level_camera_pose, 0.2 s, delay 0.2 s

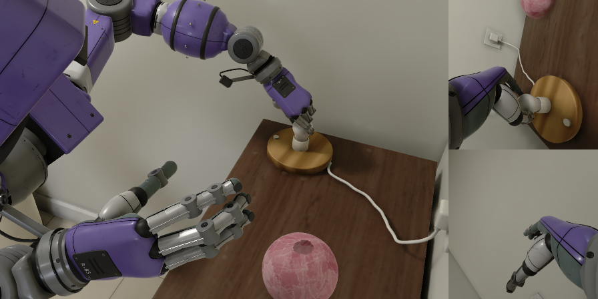R -26 329 346, 72 -16 68, 59 -39 -71, 96, tips 15 -12 123, 21 106 124, 4 106 125, -13 107 122. L 177 643 862, 44 86 27, -52 0 85, 23, tips 18 -22 124, 14 -74 125, 6 -45 62, -10 -43 56. Camera 730, 0 64 77, 100 -1 0
R494582337572484568559461429096t500500500i500500500m500500500r500500500 L544661466544586527448500585023t500500500i500500500m500500500r500500500

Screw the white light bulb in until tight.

L544661466544586527448500585025t500501500i500499500
